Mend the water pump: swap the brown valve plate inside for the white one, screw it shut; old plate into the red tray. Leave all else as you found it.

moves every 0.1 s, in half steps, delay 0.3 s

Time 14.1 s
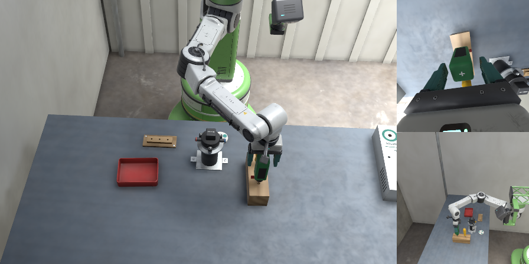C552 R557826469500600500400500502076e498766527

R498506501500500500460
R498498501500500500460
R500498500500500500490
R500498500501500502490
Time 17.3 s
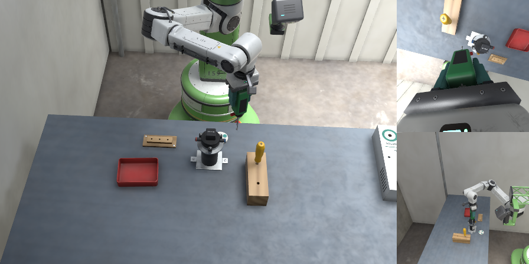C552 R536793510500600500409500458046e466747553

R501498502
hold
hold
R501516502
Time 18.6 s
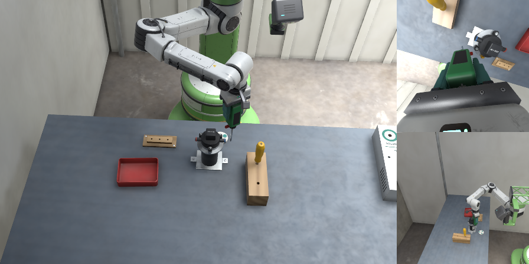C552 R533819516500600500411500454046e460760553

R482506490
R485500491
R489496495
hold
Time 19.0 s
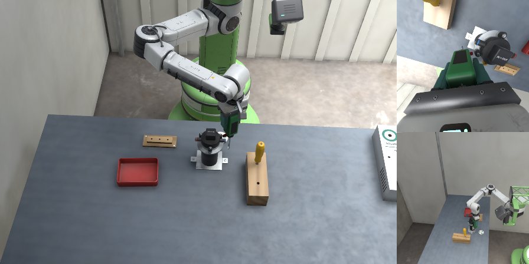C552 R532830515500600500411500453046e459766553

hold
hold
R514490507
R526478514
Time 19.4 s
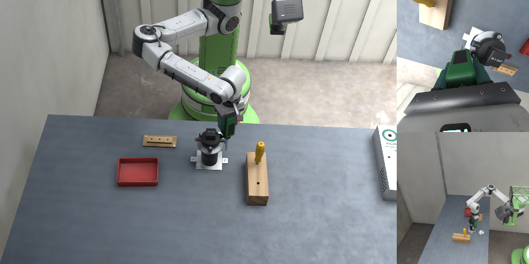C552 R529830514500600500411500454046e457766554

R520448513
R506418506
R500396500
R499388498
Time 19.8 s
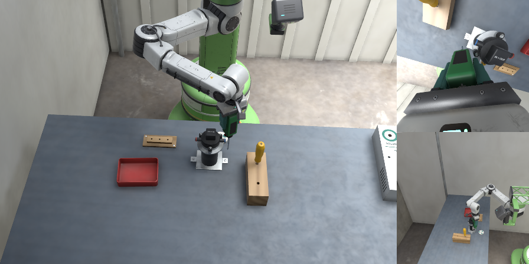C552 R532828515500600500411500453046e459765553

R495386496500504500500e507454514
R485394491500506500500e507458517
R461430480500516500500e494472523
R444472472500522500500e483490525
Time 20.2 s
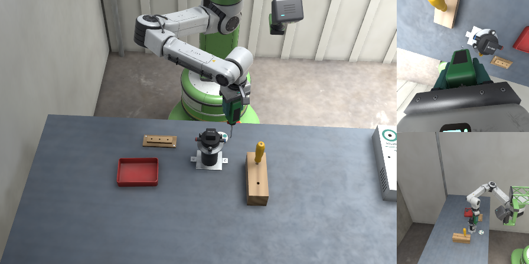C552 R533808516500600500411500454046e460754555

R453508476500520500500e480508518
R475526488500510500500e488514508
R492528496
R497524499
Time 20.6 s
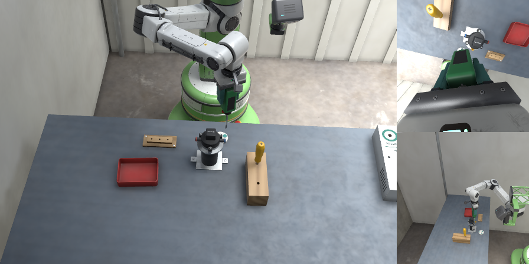C552 R526794512500600500407500463046e459749560

R500520500
R501516502
R500514500
R500514500
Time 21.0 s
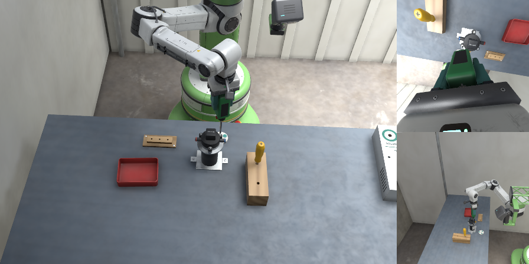C552 R522799510500600500406500467046e458752560

hold
hold
hold
hold
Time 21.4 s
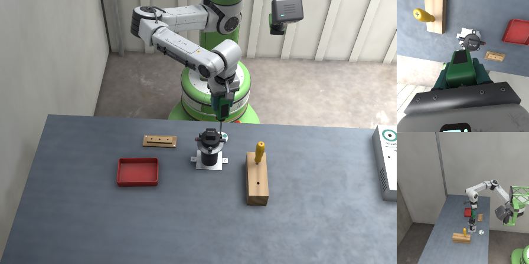C552 R522799510500600500406500467046e457752560

hold
R500514500
hold
hold
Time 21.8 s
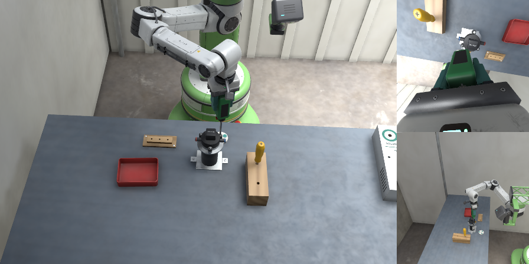C552 R522799510500600500406500467046e458752560

hold
hold
R500514500
hold
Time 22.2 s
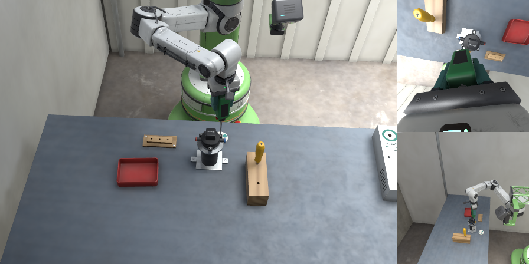C552 R522799510500600500406500467046e458752560

hold
hold
hold
hold
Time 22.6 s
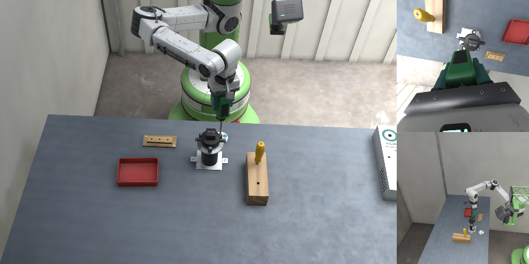C552 R522799510500600500406500467046e458751560

hold
R500516500
hold
hold
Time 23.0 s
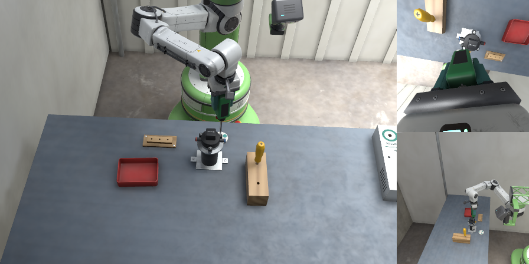C552 R522799510500600500406500467046e458751560

hold
hold
hold
hold
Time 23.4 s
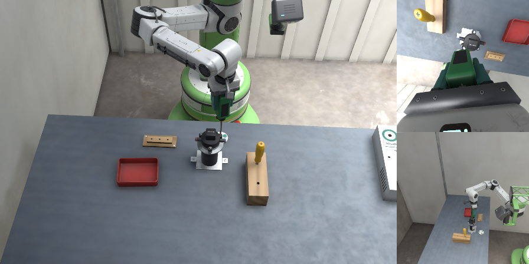C552 R522799510500600500406500467046e458751560

hold
hold
R498500501
R500484500
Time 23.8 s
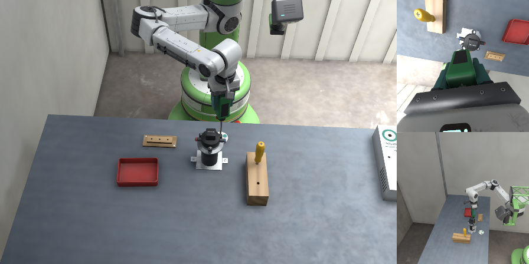C552 R522799510500600500406500467046e458751560

R502466499
R503456493500504500500
R502470475500512500500
R500488452500520500500
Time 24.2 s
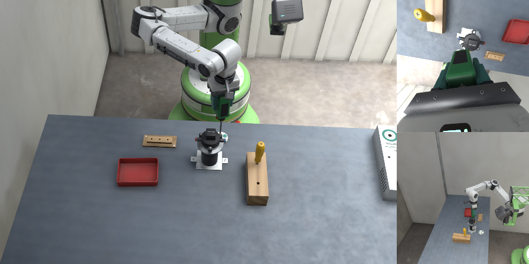C552 R522798510500600500406500467046e458751560

R486498442498528501500
R469502446498532501500
R458506461500528500500
R455512475500522500500
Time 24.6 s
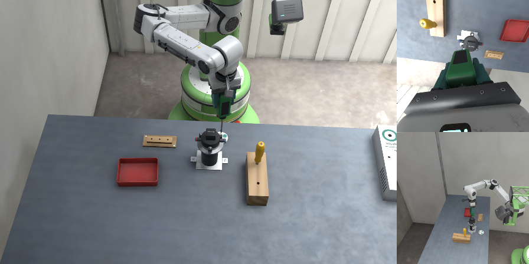C552 R523792505500600501403500475046e461748558

R471520488498514501500
R489528498
R500526500500500500500
R500520500
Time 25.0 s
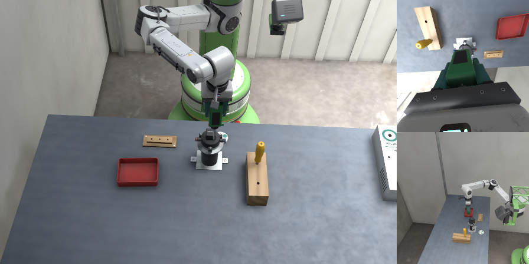C552 R515794496500600501400500495046e461749557

R500516500
R499514503
hold
R500514500
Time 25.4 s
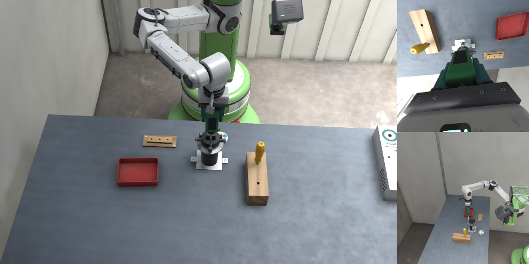C552 R513799495500600500400500497046e460751557

hold
R500514500
hold
hold
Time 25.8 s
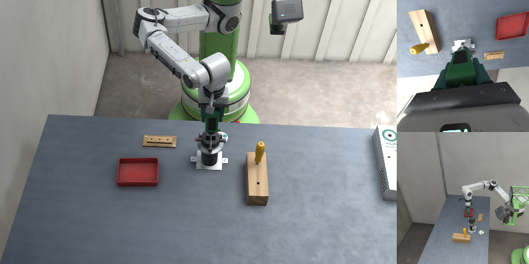C552 R513800496500600500400500497046e460751558

hold
R500514500
hold
hold
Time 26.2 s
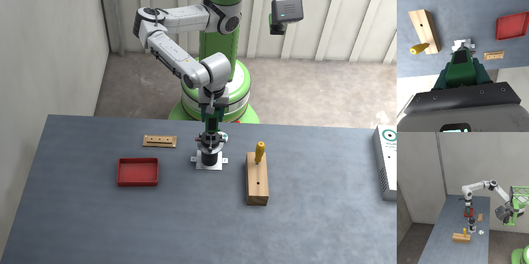C552 R514799496499600500400499497046e460751557

R498514501
hold
hold
R500514500
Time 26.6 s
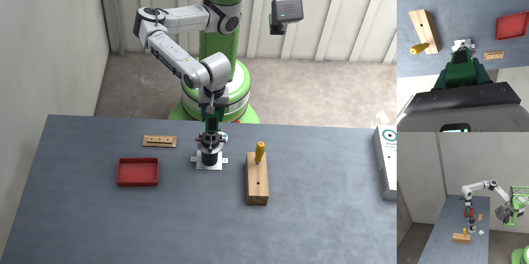C552 R514799495499600500400499497046e460751557

hold
hold
hold
hold
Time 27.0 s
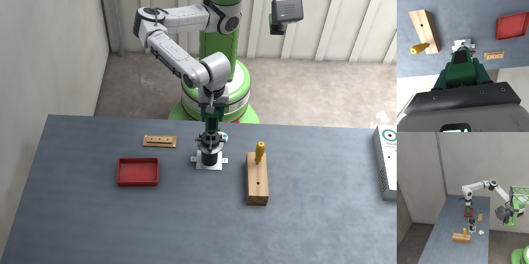C552 R513799496500600500400500497046e460751558

hold
R500514500
hold
hold
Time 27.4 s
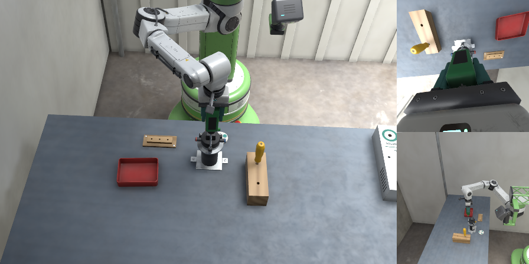C552 R514799496499600500400499497046e460751558

hold
hold
hold
R498498501
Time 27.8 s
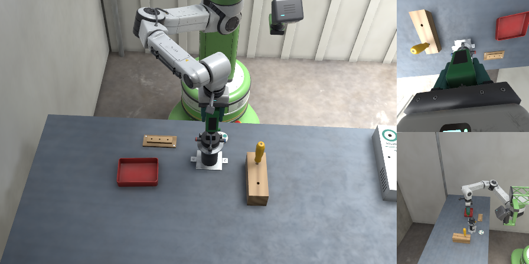C552 R514799495500600500400500497046e460751557

R498482501
R498464501
R497456502500502500500
R479470511500510500500
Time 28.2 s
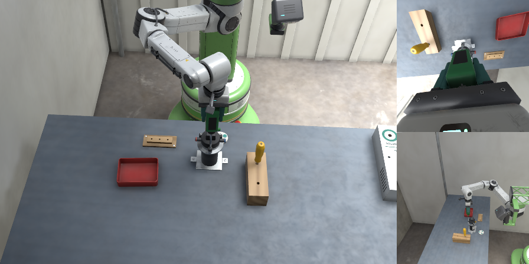C552 R514799495500600500400500497046e460751558

R457486526500520500500
R458496545500528500500
R471502557500532500500
R489506560500528500500
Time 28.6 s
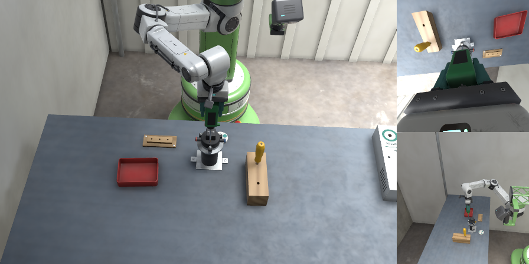C552 R512792496500600500400500500046e460748559

R501512552500522500500
R506520532500514500500
R503526512
R500526500
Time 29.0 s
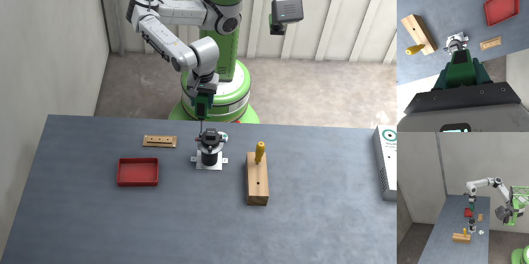C552 R505793507500600500402500521046e453746570

R500522500
R500516500
R500514500
hold
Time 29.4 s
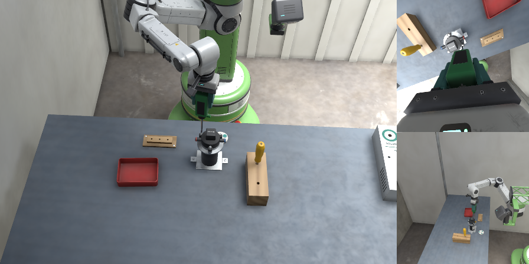C552 R506798511500600500404500527046e451747573

hold
hold
hold
hold
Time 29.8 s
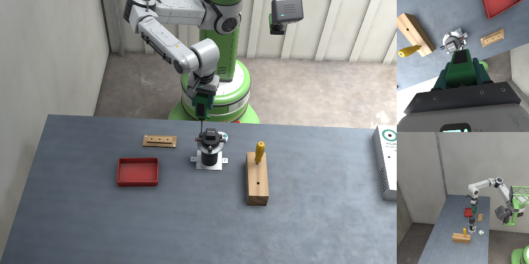C552 R506800511500600500404500527046e451748573

hold
R500510500
hold
hold
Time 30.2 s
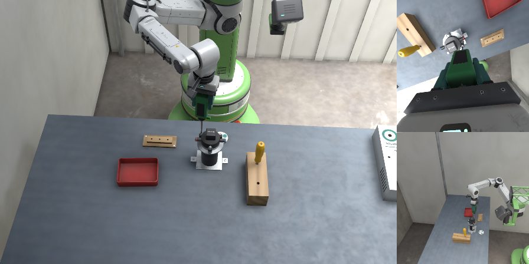C552 R506800511500600500404500527046e451748573

hold
hold
hold
hold
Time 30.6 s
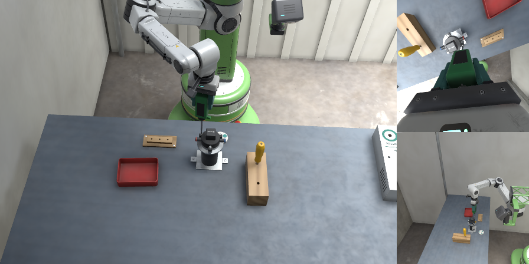C552 R506800511500600500404500527046e451748573

R499510498
hold
hold
hold
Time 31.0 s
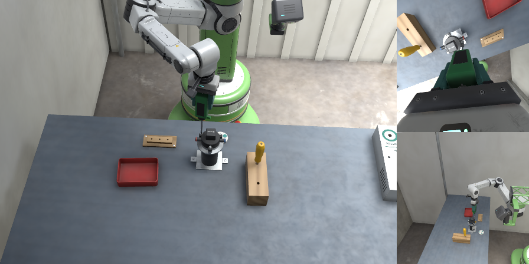C552 R506799511500600500404500527046e451748573

hold
hold
R500512500
hold
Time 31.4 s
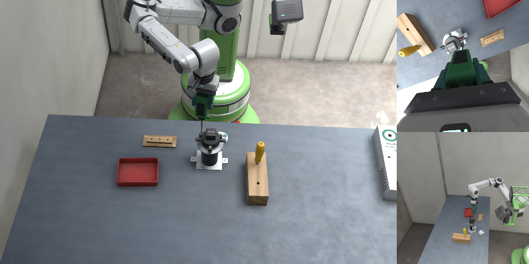C552 R506799511500600500404500527046e451748573

R500512500
hold
hold
hold
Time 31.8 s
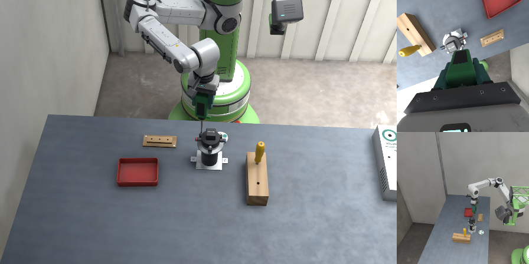C552 R506799511500600500404500527046e451747573

hold
hold
hold
R499498498
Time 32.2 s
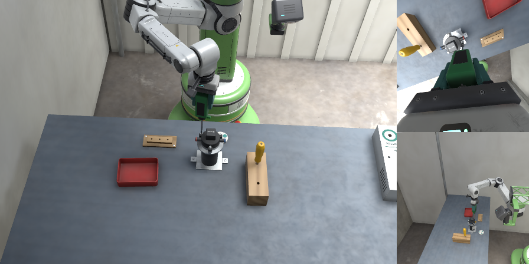C552 R506799511500600500404500527046e451748573

R499482498
R500464500
R498456504500502500500
R486472512500512500500
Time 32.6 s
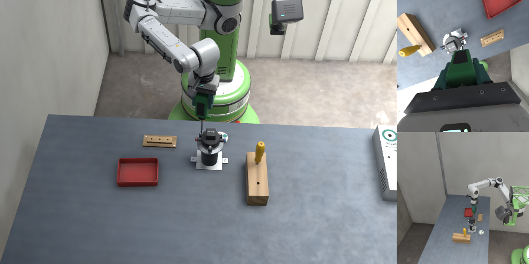C552 R506799511500600500404500527046e451748573

R475488516500520500500e484508520
R465502523500528500500e472530523
R460514526500532500500
R465540523500530500500
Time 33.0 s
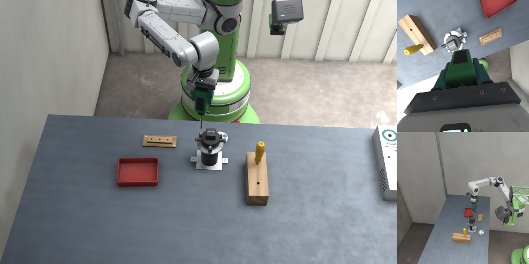C552 R505793512500600500405500530046e452744575

R475568516500522500500
R487590509
R495594503500504500500
R502588499
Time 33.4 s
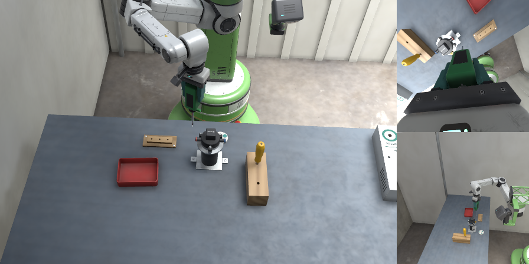C552 R497796517500600500413500549046e446749581

R503580501
R501570502
R502560499
R510538493
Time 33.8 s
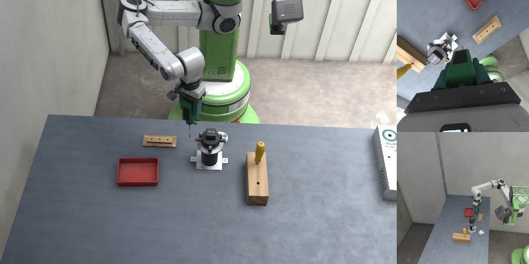C552 R496816517500600500416500554046e443759581

R518516491
R519502490
R515498490
hold
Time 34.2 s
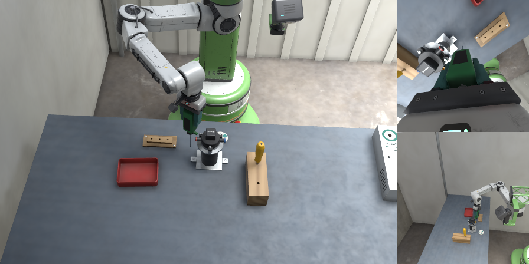C552 R496829517500600500416500554046e442765579

R503498498
hold
hold
R487492509
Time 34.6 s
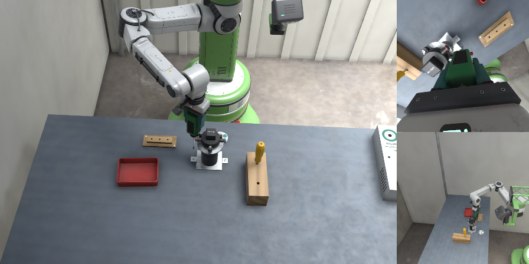C552 R499829515500600500416500554046e443765576

R475484516
R478454514
R493424504500498500500
R502400499501492502500e511456502
